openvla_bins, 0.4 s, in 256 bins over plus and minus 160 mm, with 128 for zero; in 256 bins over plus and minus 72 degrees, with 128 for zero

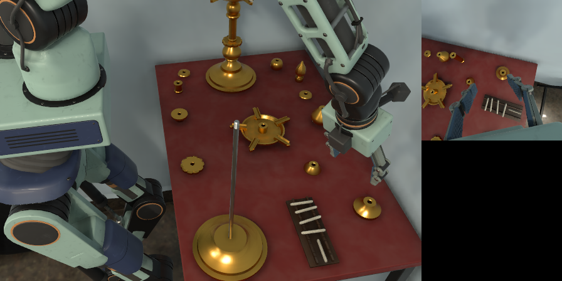R 282 41 801, 29 47 83, 64 55 -54, 82. Base. Camera 1466, 0 -70 -71

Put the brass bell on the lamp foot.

158 175 155 135 127 117 152 128 128 128
